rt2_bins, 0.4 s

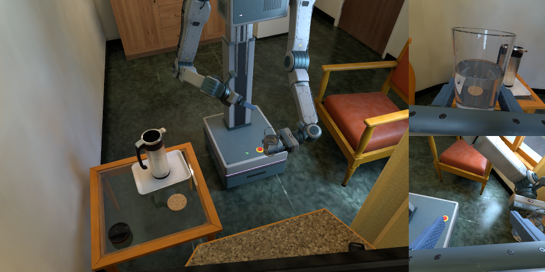R 389 -163 861, -2 77 -64, 96 20 21, 110. L 560 -120 728, -5 -99 -11, -100 5 0, 61. Camera 1348 -585 1692, -69 16 -70, 28 96 -6

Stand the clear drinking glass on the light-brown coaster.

0 192 149 128 104 141 83 0 128 128 128 128 128 128 137
